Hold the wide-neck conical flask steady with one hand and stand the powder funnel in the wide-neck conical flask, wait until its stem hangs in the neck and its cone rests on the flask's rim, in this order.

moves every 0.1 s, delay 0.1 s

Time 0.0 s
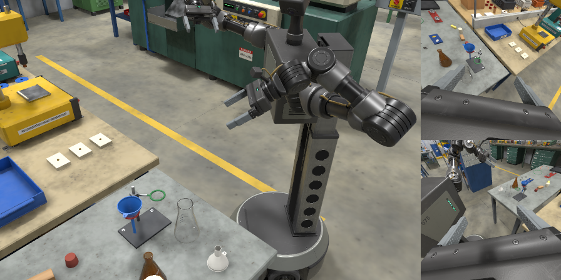C536 R492630615521540411405488472110e500646719 L511646479417556500498497600110e615634449

hold
L500503497500499499500
L499509492501496498492
L498518485503493496500
L497528478504490493492e501492503
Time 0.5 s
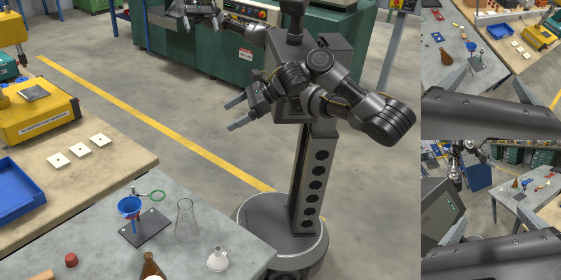C536 R492630615521540411405488472110e500646719 L510648477418557498494496600102e615634449

L497534472504487491500e501487504
L498540467504485490493e493490501
L498541466505484490500
L497543465505483489493e484490496
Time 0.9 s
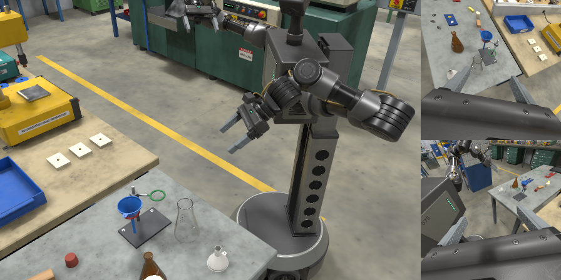C536 R492630615521540411405488472110e500646719 L509663465427568487476492597087e614631450

L497544465505483489500e482485498
L498543465505483489493e478491495
L498542466505483489500e472502490
L498542466505484489492e470504490
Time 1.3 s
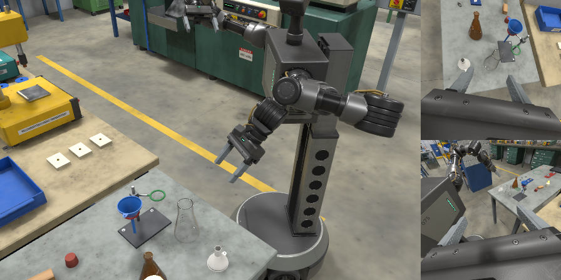C536 R492630615521540411405488472110e500646719 L508681451443579478452490587073e606627448

L498542466505484490500e469504492
L499543466505483489494e468500493
L498541468505484489500e466503493
L498539469505484490495e466505494
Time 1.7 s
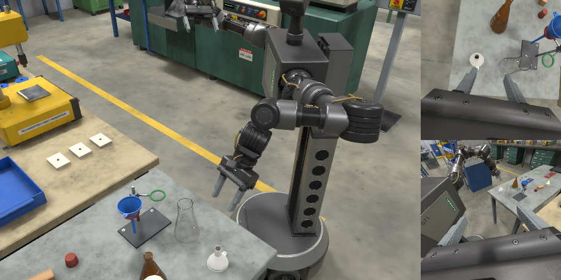C536 R492630615521540411405488472110e500646719 L507698437462589473432493573059e594629444

L498536472504486491500e468508495
L499531476503488492500e472511495
L499522482502491494500e478507497
L499515487502493496500e483503499
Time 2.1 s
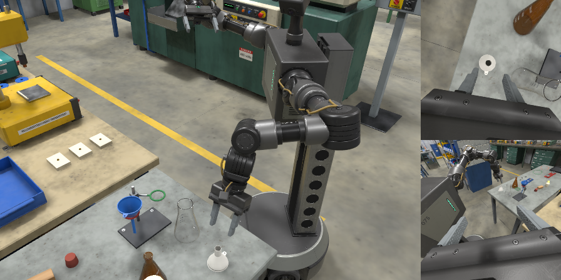C536 R492630615521540411405488472110e500646719 L506712426479594473419499559054e581632442

L499508494501496498500e490500500
L500503498500498500497
L500500500500500500497
L501500500500500500497
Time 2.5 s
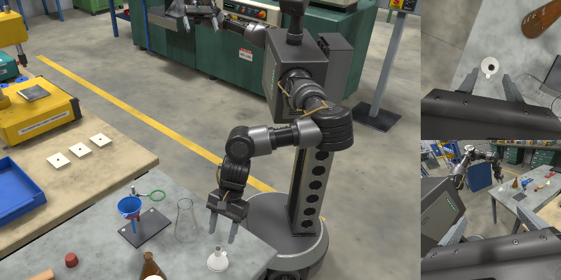C536 R492630615521540411405488472110e500646719 L506716423483595473416500555054e576633442

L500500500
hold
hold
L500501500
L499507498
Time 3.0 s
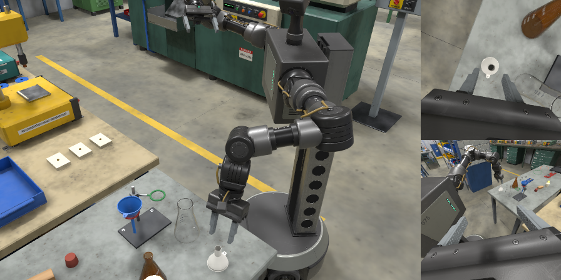C536 R492630615521540411405488472110e500646719 L506716423483595473416500555051e576633442

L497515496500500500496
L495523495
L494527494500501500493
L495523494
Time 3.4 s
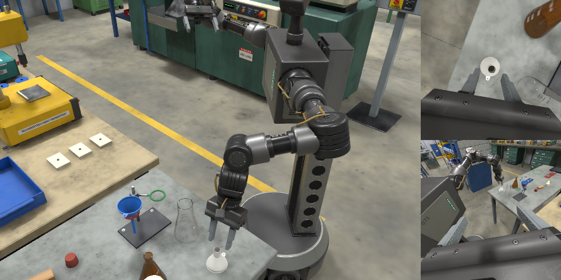C536 R492630615521540411405488472110e500646719 L505723422483595474416500555044e575637441

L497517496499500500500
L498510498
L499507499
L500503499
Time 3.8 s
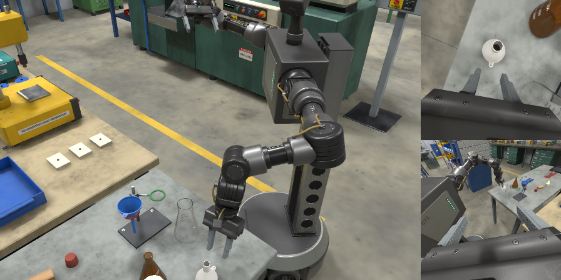C536 R492630615521540411405488472110e500646719 L503729420483595473416500555044e573644440

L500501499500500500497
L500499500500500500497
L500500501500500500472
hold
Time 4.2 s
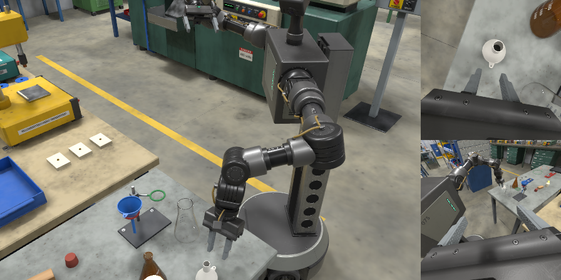C536 R492630615521540411405488472110e500646719 L503730420483595473416500555034e573645439

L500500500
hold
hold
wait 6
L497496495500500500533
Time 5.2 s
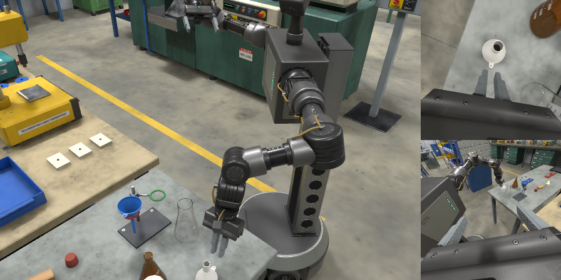C536 R492630615521540411405488472110e500646719 L503730420483595473416500555015e573645439

L493493489e495496501
L489489482e489492502
L486487478501500500510e484485504
L485493477e482488504
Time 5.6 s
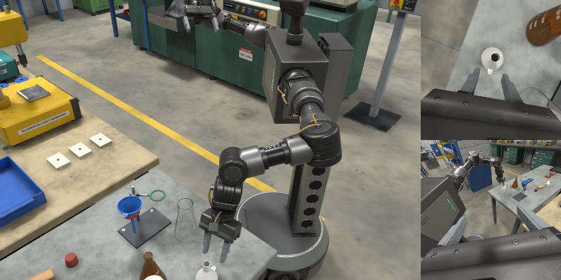C536 R492630615521540411405488472110e500646719 L500727414483595473416500555048e570644440

L487501480500500501495e481491504
L492508487e486498502
L496510493
L498508497
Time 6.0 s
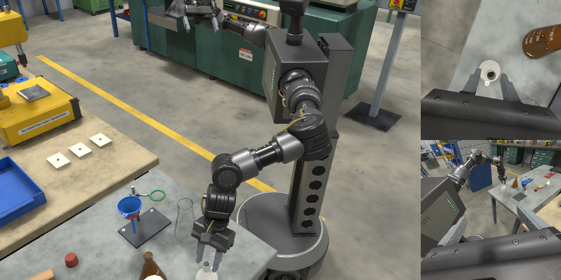C536 R492630615521540411405488472110e500646719 L495728407483595474416500555043e563640441

L499506498
L499503499
hold
hold
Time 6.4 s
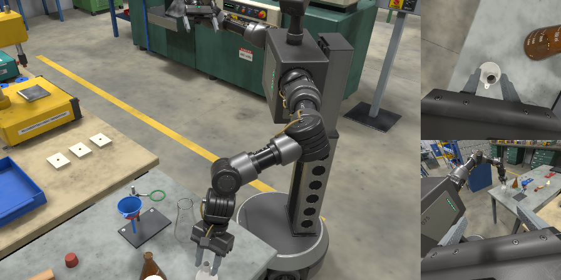C536 R492630615521540411405488472110e500646719 L495730406482595474416499555043e561640442

L501500500500500500471
hold
L500500500
hold
hold
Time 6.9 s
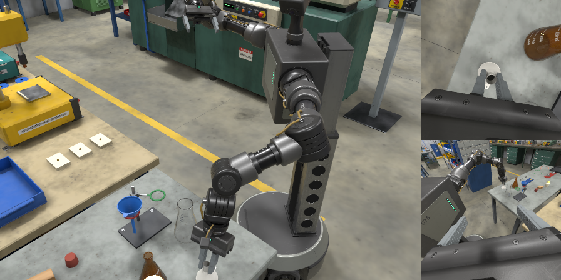C536 R492630615521540411405488472110e500646719 L495730406482595474416499555020e561641441

hold
L500499500500500500493
L500499500500500500504
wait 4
L501492501
L500483501501501501500
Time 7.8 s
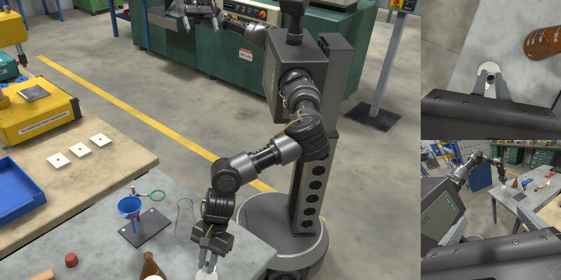C536 R492630615521540411405488472110e500646719 L495730406482595474416499555020e561640442

L499470501501502502500
L500460501502502503500
L499450502503503504500
L499445503503504504500
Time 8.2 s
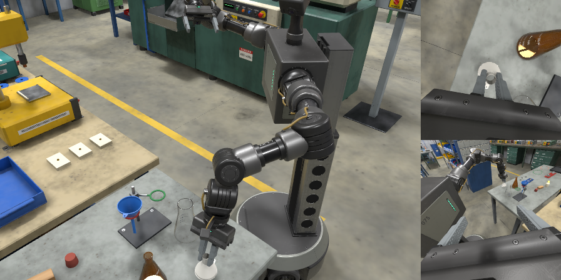C536 R492630615521540411405488472110e500646719 L495719407479595476418496557020e566638441

L498444510504505506500e516476505
L498447519506507509500e521480504
L498459529508509511500e528489502
L497471535510511512500e530502499
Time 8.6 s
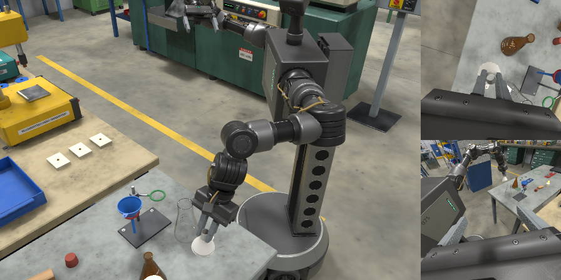C536 R492630615521540411405488472110e500646719 L494697411469593483423485562020e573630443

L497483539510511513500e530516496
L496491541510511514500e530522496
L496495542510511514500
L496496544510512513500
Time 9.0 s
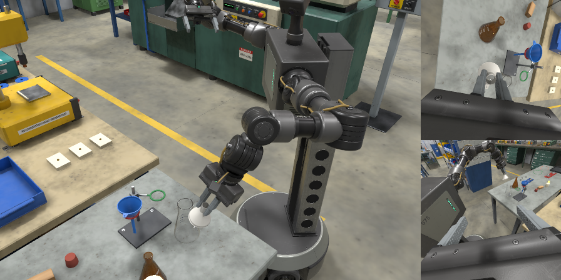C536 R492630615521540411405488472110e500646719 L493688426451587501438464569020e586634442

L497496545510512513500
R500501500 L498496545510511514500
R500504494498500499500 L498496544510511514500
R501509487497501497500 L498496543510511514500
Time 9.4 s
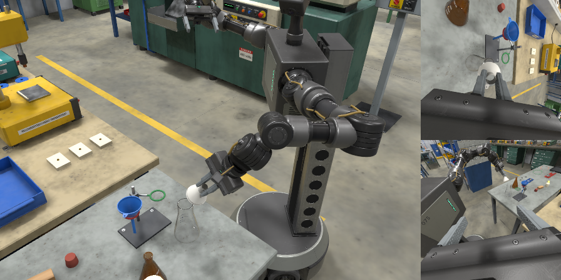C536 R492630615521540411405488472110e500646719 L491686444437575521458444571020e597638442

R500516477494501494500 L498496543510512514500
R499521470492502492496 L498496543510512514500
R499527463490502490500 L498495544510511514500
R499529458489503489495 L499495544510511514500
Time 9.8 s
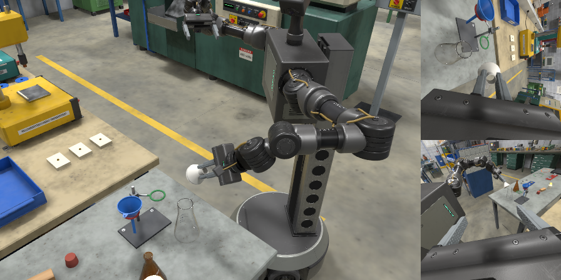C536 R492636607522532408404493474110e496656715 L491684462429557541482429568020e605642444

R499530456488503489500 L500495542510511514500
R499531456488503489500 L500495542510512514500
R499532456488503488500 L500494543510512514500
R499531457488503488496 L501494543510511513500
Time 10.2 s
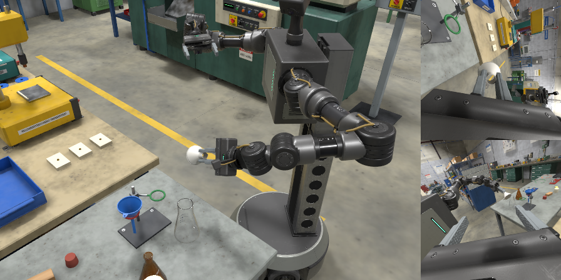C536 R492648589522513403403504478105e492677704 L491682479428536559507419558020e606647443

R499532457487503489500 L501495542510511513500
R498531457488503489500 L502494541510511514500
R498532457488503489500 L502494541510511514500
R498532457488503489496 L502495541510511514500
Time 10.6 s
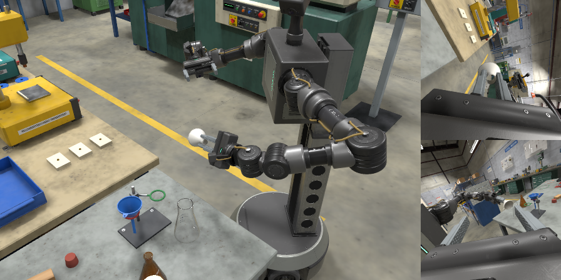C536 R491661571519493402403516480101e494700689 L491680497434514574531415544020e601651441

R498531459488503489500 L502495540509511513500
R498529461489502489500 L502495538509510512500
R499525466491502491500 L503496533508509511500
R499520473493502493500 L503497527506507509500
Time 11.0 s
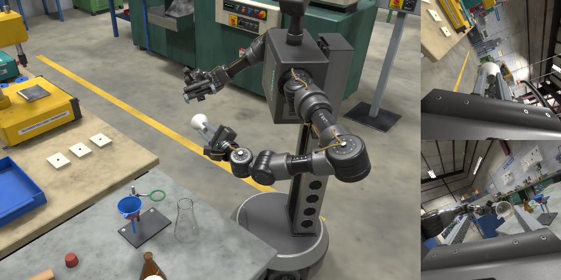C536 R490674554514474404406528479097e504719672 L492677513445492583552419526020e589656439

R499515481495502495500 L502497520504505507500
R500509488496502496500 L501498513503504505500
R500504494 L500499507502502502500
R500502498
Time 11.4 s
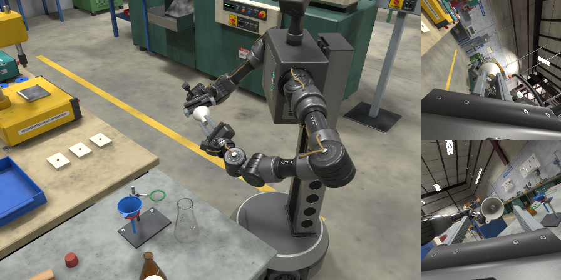C536 R490680545509465407408534479097e510726663 L493676522454480587562423516020e580660438

hold
hold
R501498493500499500496
R502495485500499500490
R503493478
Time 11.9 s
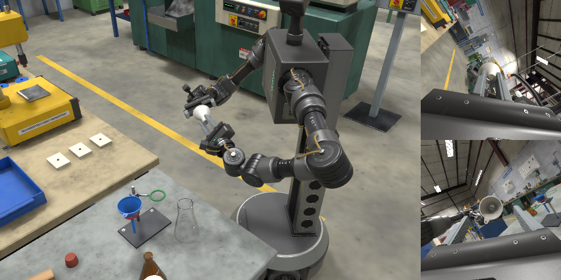C536 R490680543509465407409534479097e510727662 L493676523454480587562423515020e579660438

R502492476500500500488
R502493479
R502494485
R501496491
